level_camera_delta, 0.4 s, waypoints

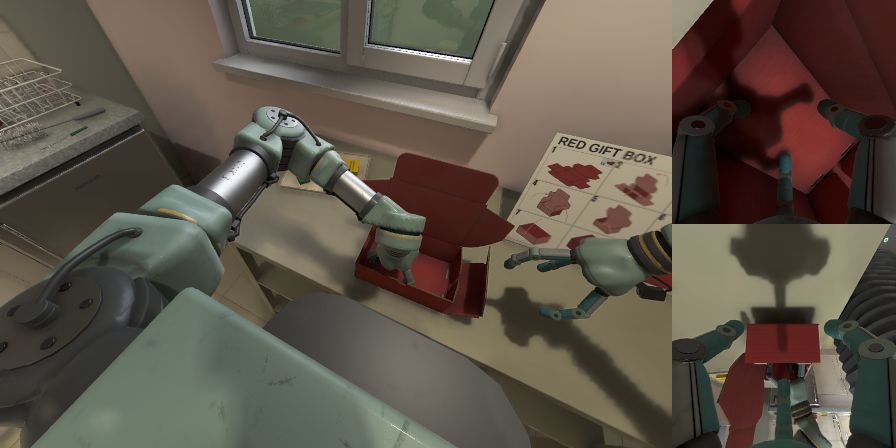R 394 442 208, -37 91 18, -78 -20 -59, 100, tips 0 -58 147, 51 29 147, -50 29 147. L 160 568 320, 20 95 25, 60 -32 73, 87, tips 0 50 146, 43 -26 147, -48 -25 146. Base. Head 27 52. Camera 594, 0 78 62, 100 0 0

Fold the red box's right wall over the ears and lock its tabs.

R504518500504500511478t500511500i490494500m510494500 L499516499501499499515t500500500i502492501m490490500 B500500500
